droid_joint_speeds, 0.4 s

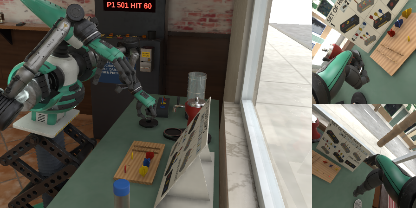R joints 111 79 -49 117 92 -106 36, 403 -326 406, 0 0 -100, 100 0 0, 96, tips 15 -12 123, 21 106 124, 4 106 125, -13 107 122, -28 104 102. L joints 116 45 -109 133 55 -69 75, 435 62 112, 2 10 -100, -94 34 1, 5, tips 18 -32 106, 18 -62 108, 6 -44 74, -10 -40 66, -22 -39 60. Torso joints 198. Base. Camera 662 -1153 669, -14 92 -36, 99 16 2

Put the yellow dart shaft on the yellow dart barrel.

[0.00, -0.01, 0.00, 0.00, 0.00, 0.00, 0.00, 0.00, 0.000, 0.000, 0.000, 0.000, 0.000, 0.000, 0.000, 0.000, 0.000, 0.000, 0.000, 0.000, 0.000, 0.000, 0.000, -0.23, -1.06, 0.16, -0.54, 0.01, -0.42, 0.66, 0.94, 0.000, 0.000, 0.000, 0.000, 0.000, 0.000, 0.000, 0.000, 0.000, 0.000, 0.000, 0.000, 0.000, 0.000, 0.000, -0.001, 0.000, 0.000, 0.000]
